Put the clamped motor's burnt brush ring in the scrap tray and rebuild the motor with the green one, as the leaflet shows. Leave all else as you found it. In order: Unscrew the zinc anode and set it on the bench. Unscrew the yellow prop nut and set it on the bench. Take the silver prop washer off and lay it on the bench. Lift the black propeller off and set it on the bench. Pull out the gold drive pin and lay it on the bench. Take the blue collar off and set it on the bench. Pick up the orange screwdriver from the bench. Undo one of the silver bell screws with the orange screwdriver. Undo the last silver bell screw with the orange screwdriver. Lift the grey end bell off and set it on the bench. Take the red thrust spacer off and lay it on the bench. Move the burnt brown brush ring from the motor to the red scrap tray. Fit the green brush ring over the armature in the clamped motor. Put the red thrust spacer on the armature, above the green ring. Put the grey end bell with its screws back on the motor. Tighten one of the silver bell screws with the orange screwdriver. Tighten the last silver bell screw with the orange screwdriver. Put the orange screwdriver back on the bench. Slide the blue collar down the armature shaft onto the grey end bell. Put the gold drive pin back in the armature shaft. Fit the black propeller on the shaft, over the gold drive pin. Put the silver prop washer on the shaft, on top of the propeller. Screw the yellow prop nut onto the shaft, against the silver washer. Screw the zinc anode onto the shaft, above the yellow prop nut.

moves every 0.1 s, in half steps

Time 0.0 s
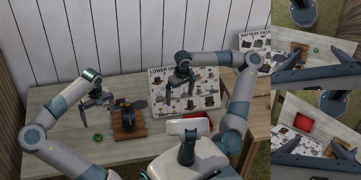C544 R547801544500600500413500450128e631748551 L447786499500600500413500450128e396733432

R501498497 L501498497
R501492497 L501492497
R501480497e497482502 L501480497e499484503
R501460497e497464502 L501460497e499464503
R501444497e497446502 L501444497e499448503
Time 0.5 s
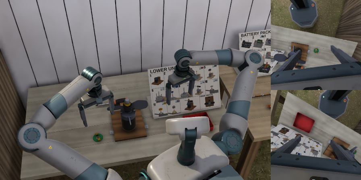C544 R547798544500600500413500450128e631746551 L447784499500600500413500450128e397730432

R501436497e497442502 L501436497e499442503
R501438497e497442502 L501438497e499444503
R499448498e497448502 L501448497e499448503
R499466498e497464502 L501468497e499466503
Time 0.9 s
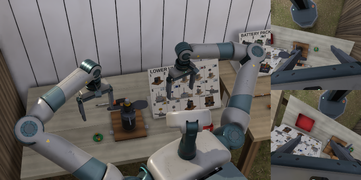C544 R547788544500600500413500450128e631736551 L447773499500600500413500450128e397721432

hold
hold
R501498497
hold
L501496497
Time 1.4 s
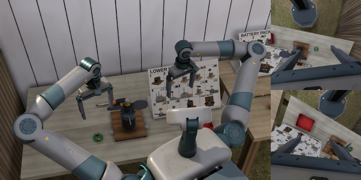C544 R547787544500600500413500450128e631734551 L447772499500600500413500450128e397718432

hold
B500500498
B500500487
B499499469
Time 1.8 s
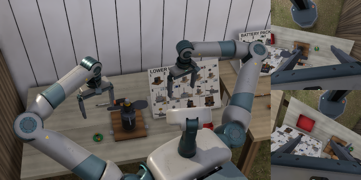C544 R550787544500600500412500452128e632734550 L449772501500600500412500452128e397718434

B498499452
B498498441
B498498439
B498498444
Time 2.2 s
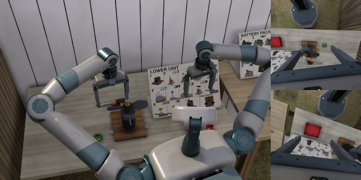C544 R573787541500600500406500467128e653733534 L466772515500600500406500467128e403718456

B498499457
B499500475
hold
hold
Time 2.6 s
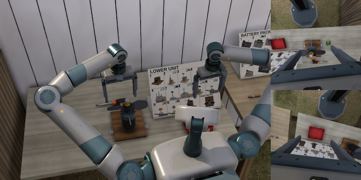C544 R581787539500600500404500473128e663734525 L473772520500600500404500473128e407718468

hold
hold
hold
R482504497492512505497 L504506507500514500489
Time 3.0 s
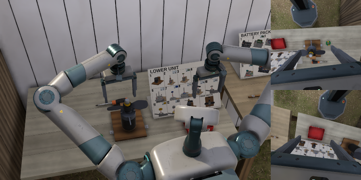C544 R581787539500600500404500473128e663734525 L473772520500600500404500473128e407718467

R459508495483524511493 L506518517500532500469
R438514497475536516500 L510532534500554500500
R431516499471540518496 L514544548500574500472e515540552
R428516499468544520500 L519554559500592500500e520550561
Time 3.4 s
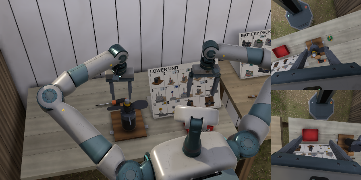C544 R571789539490599487401489493117e660736528 L474777526500600499400500505069e408723473

R428516499469544522496 L523560566502604499480e523558566
R427514497469544522500 L524560563502604499500e524560563
R426512500471544521496 L521554558503594501490e524554556
R423512499469544522500 L516544547503576501500e522542545
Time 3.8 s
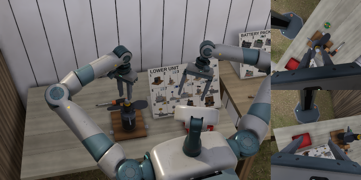C544 R559792539474593474405479521109e658740531 L478787537500600499419500559039e412732483

R425512501469544522496 L511534536503558501500
R425514501469544522500 L507518519502536499500
R426512502471544521496e496534512
R426512502471544521500e495530510 L500500500
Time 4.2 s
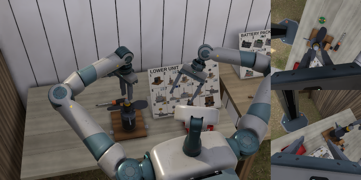C544 R546794540455583467416475549101e657745534 L479791541500600500433500574039e414736487

R426510502469544522496
R425510505469544522500
R426510507469544522496
R426510507468544520500
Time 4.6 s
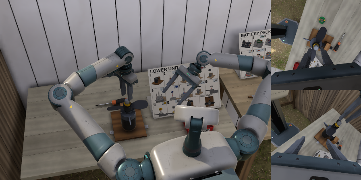C544 R534797541438571467435477572093e656750535 L479791541500600500433500574039e414736487

R426510507468544520496
R426510507469544522500e494530509
R427510509471544521496
R428510510471544521500
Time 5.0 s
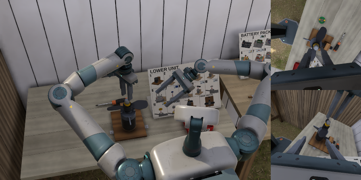C544 R523798542424559471455484588085e656755537 L479791541500600500433500574039e414736487

R428510510471544521497
R433510510471542521500
R439510508474538519500
R460504504483526514500
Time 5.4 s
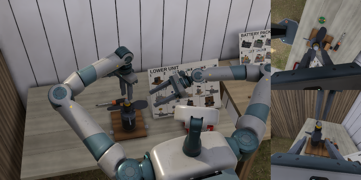C544 R512800545413545483479497598082e653758538 L479791541500600500433500574039e414736487

R479502501
R493498497
hold
hold
hold
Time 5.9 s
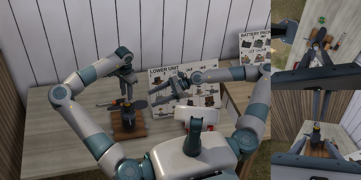C544 R509801545410542486485500599082e652757539 L479791541500600500433500574039e414736487

hold
hold
R500496496 L500496496
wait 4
R485510495
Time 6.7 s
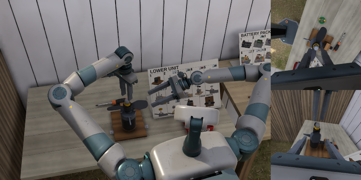C544 R509801545410542486485500599082e652757539 L479790540500600500433500574039e414736487

R471522492500502500500 L501500497
R456534490 L501512497
R448538488 L499524498
R443536489 L499534498
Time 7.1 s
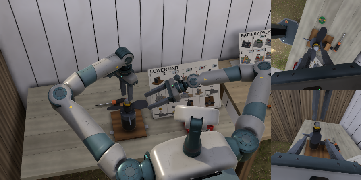C544 R504804544410542487485500599082e646757542 L479791540500600500433500574039e414737487

R443532489 L499534498
R447524491 L501534497
R454520491500502500500 L501530497
R470512493 L501520497
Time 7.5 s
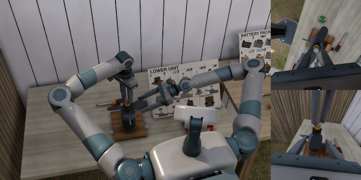C544 R495810543410542487485500599082e635756546 L479797540500600500433500574039e413740488

hold
L501502497
R501498497502500499472 L501500497501500502461
hold
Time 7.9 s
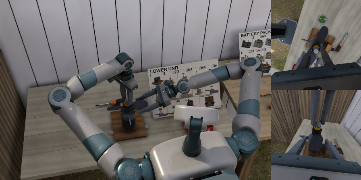C544 R492811542410542487486500599081e633754547 L479799540500600500433500574039e413741488

hold
hold
hold
hold
L502498499500456500500e504488500
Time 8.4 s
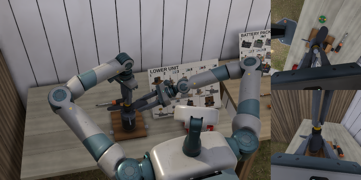C544 R492811543410542487486500599054e633754547 L479800540500600500433500574028e413741488

L502498499500410500500
L502498499500374500500
L501498497500364500500e506474494
L501498497500362500500
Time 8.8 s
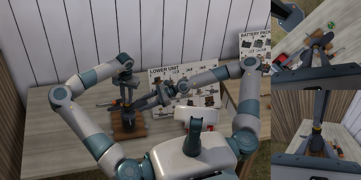C544 R492811543410542487486500599054e633754547 L479800541500600500403500525027e413737487

L501498497502360499500
L501498497502358499500e507472493
L501498497502358499500
L501498497500360500500
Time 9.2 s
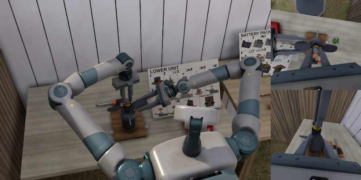C544 R492811543410542487486500599054e633754547 L479800540500600500415500447026e414732485

L502498499500360500500e511470495
L502498499500360500500
L501498497500360500500
L501498497502362499500e512468492
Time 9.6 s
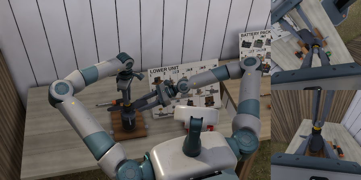C544 R492811543410542487486500599054e633754547 L479800541500600500480500402026e416727484

L501498497500362500500
L501498497500360500500
L501498497500360500500e519462493
L501498497500360500500
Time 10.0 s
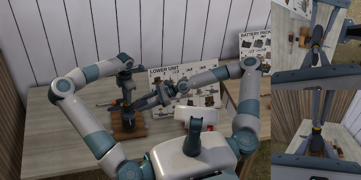C544 R492811543410542487486500599054e633754547 L479799541500600500557500418026e418721482

L501498497500360500500
L501498497500360500500e525462494
L501498497500360500500
L501500497500362500500
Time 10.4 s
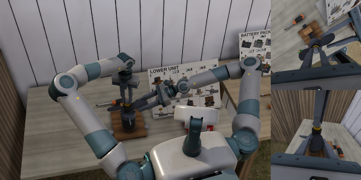C544 R492811543410542487486500599054e633754547 L479799541500600500597500474026e421714480

L501500497500360500500e533458493
L501500497500360500500
L501500497500360500500
L501500497500362500500
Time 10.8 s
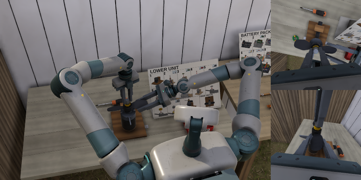C544 R492811542410542487486500599054e633754547 L479799540500600500580500561026e427706478

L501500497500362500500e548454493
L501500497500360500500
L501500497500360500500
L501500497500360500500
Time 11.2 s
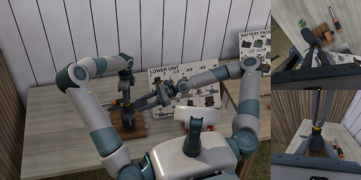C544 R492811542410542487486500599054e633754547 L479799541500600500511500599026e434698476

L501500497500368500500
L501500497500406500500
L501500497500448500500
hold
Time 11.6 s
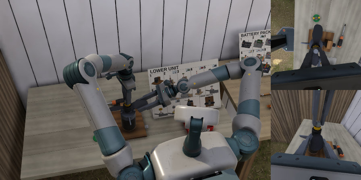C544 R492811542410542487486500599054e633754547 L479799541500600500453500588026e442692474

hold
hold
hold
L501500497500502500513
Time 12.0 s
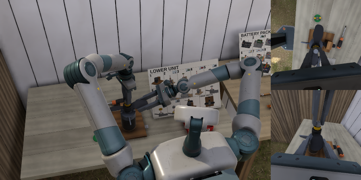C544 R492811543410542487486500599054e633754547 L479799541500600500451500587026e442691474

hold
hold
hold
L501498497500526500500e473526513
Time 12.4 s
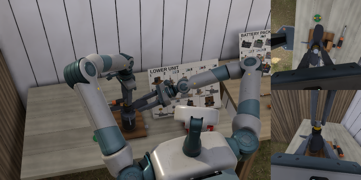C544 R492811543410542487486500599054e633754547 L479800541500600500451500587039e442691474

L502498496500570500500e421572525
L499500498500612500500e395600532
R498500497 L494500499500634500500
L493498500500642500500
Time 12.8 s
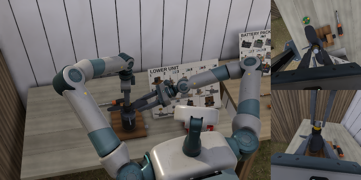C544 R492811543410542487486500599054e633754547 L479800541500600500511500599039e429703478

L499498498500644500500
L503498498500644500500
L503498498500644500500
L499498498500644500500e475548516
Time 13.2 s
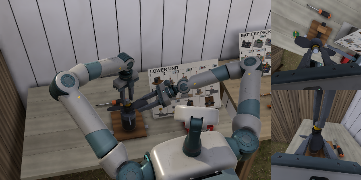C544 R492811542410542487486500599054e633754547 L479799541500600500581500559039e422713480

L499498498500644500500
L501498497500644500500
L501500497500644500500
L501500497500644500500e484542512
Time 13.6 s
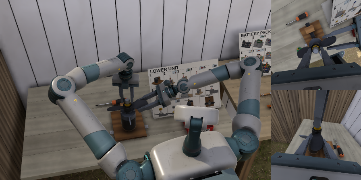C544 R492811542410542487486500599054e633754547 L479799540499600500599501490039e418720482

L501500497500644500500
L501498497500644500500
L501498497500644500500e490540514
L501498497500644500500
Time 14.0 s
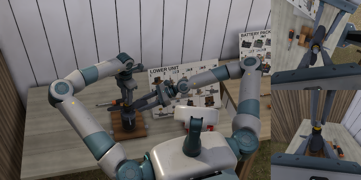C544 R492811542410542487486500599054e633754547 L479799541500600500551500414039e416727484

L499500498500644500500
L501498497500644500500e494536513
L501500497498644501500
L501498497498644501500
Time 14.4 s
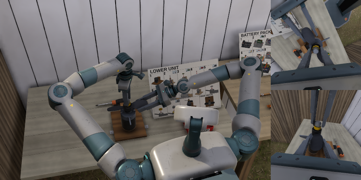C544 R492811542410542487486500599054e633754547 L479800540500600500470500405039e414732485

L501498497500644500500e497534514
L499498498500620500500
L499498498500576500500
hold
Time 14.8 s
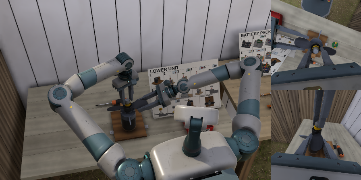C544 R492811542410542487486500599054e633754547 L479799540500600500420500440039e413737487

hold
L502498499500502500461
hold
hold
L501498497
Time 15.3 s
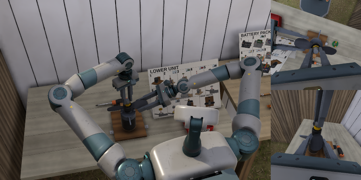C544 R492811542410542487486500599054e633754547 L479799541500600500418500442027e413737487

L501498497500474500500
L501498497500430500500e505482497
L501498497500388500500
L501498497500364500500
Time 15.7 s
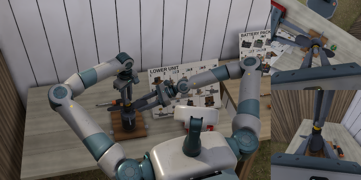C544 R492811542410542487486500599054e633754547 L479799541500600500440500420027e414735486

L501498497500358500500
L501500497500356500500e510470494
L501500497500356500500
L501500497500356500500
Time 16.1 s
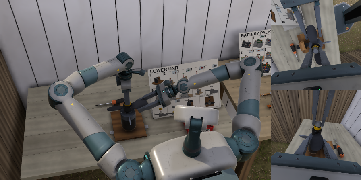C544 R492811542410542487486500599054e633754547 L479799541500600500518500402027e415730485

L501500497500356500500
L501500497500356500500e515464493
L501500497500354500500
L501500497500354500500
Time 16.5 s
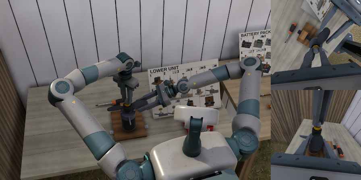C544 R492811542410542487486500599054e633754547 L479799541500600500585500447027e417724483

L501500497500356500500
L501500497500356500500e522462493
L501500497500356500500
L501500497500356500500
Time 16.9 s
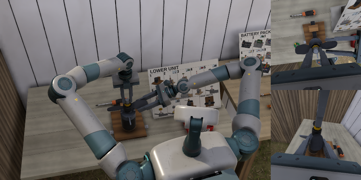C544 R492811542410542487486500599054e633754547 L479799541500600500596500528027e420717481

L501500497500356500500
L501500497500356500500e532456494
L501500497500354500500
L501500497500354500500
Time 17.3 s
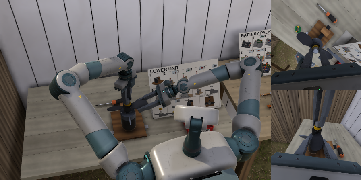C544 R492811542410542487486500599054e633754547 L479799541500600500553500585027e424709479

L501500497500356500500
L501500497500356500500
L501500497500380500500e544460495
L501500497498424501500
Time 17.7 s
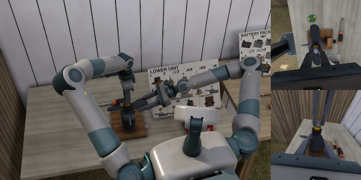C544 R492811542410542487486500599054e633754547 L479799541500600500465500594027e430702477

hold
hold
hold
hold
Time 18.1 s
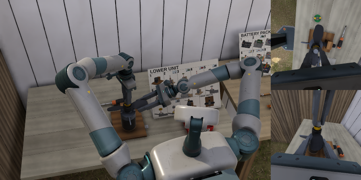C544 R492811542410542487486500599054e633754547 L479799541500600500451500587027e432700476

L501500497500502500512
hold
hold
hold
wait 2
